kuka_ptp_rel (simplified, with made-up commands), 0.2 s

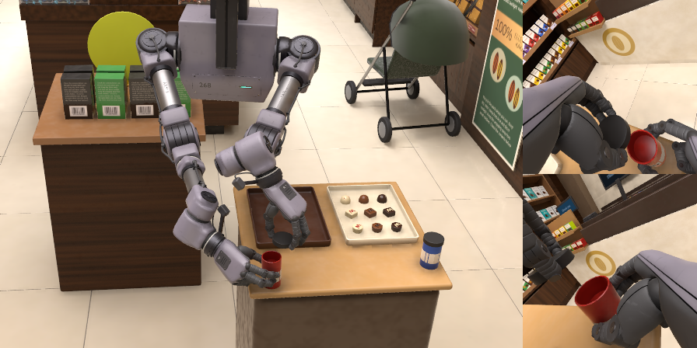R joints 55 -20 34 51 -51 4, 688 162 913, -21 88 -44, 97 23 0, 38, tips 15 16 124, 22 69 125, 5 70 124, -12 43 55, -28 40 50. L joints 58 -18 55 -43 -100 62, 679 185 1004, -3 -5 -100, -49 -87 5, 45, tips 15 -18 124, 23 -77 125, 5 -78 125, -12 -43 56, -28 -40 51. Torso joints 399. Base. Camera 2041 160 1963, -87 -2 -50, -4 100 4

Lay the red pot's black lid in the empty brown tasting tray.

R: PTP_REL {A1 -0.25, A2 -0.05, A3 0.40, A4 -0.21, A5 -0.13, A6 0.19}
R: GRIP(23.7)
L: PTP_REL {A1 -4.06, A2 5.51, A3 17.19, A4 15.34, A5 -1.95, A6 -23.54}
L: GRIP(30.1)
L: SET_thumb({thumb_x -1.0, thumb_y 1.0, thumb_z -0.1})
